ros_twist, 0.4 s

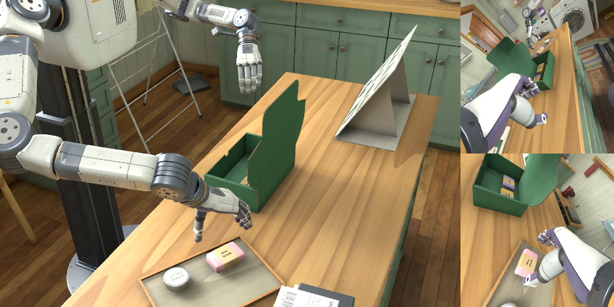R 589 -281 895, 0 1 -100, 53 85 0, 92, tips 15 -7 124, 21 100 125, 4 100 125, -13 101 122, -28 99 105. L 384 286 954, 10 -20 -98, -43 87 -22, 48, tips 15 -15 124, 21 -78 125, 4 -78 125, -12 -79 121, -27 -81 109. Base. Camera 996 -985 1624, -39 74 -55, 89 45 -3

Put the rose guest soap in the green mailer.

right_twist: {linear: {x: 0.006, y: -0.002, z: -0.006}, angular: {x: 0.00, y: 0.00, z: 0.03}}
right_gripper: {position: 0.091}
right_thumb: {thumb_x: 0.000, thumb_y: 0.000, thumb_z: 0.000}
right_index: {index_x: 0.000, index_y: 0.000, index_z: 0.000}
right_middle: {middle_x: 0.000, middle_y: 0.000, middle_z: 0.000}
right_ring: {ring_x: 0.000, ring_y: 0.000, ring_z: 0.000}
right_little: {little_x: 0.000, little_y: 0.000, little_z: 0.000}
left_twist: {linear: {x: 0.000, y: 0.000, z: 0.000}, angular: {x: 0.00, y: 0.00, z: 0.00}}
left_gripper: {position: 0.048}
left_thumb: {thumb_x: 0.000, thumb_y: 0.000, thumb_z: 0.000}
left_index: {index_x: 0.000, index_y: 0.000, index_z: 0.000}
left_middle: {middle_x: 0.000, middle_y: 0.000, middle_z: 0.000}
left_ring: {ring_x: 0.000, ring_y: 0.000, ring_z: 0.000}
left_little: {little_x: 0.000, little_y: 0.000, little_z: 0.000}
cmd_vel: {linear: {x: 0.000, y: 0.000}, angular: {z: 0.000}}
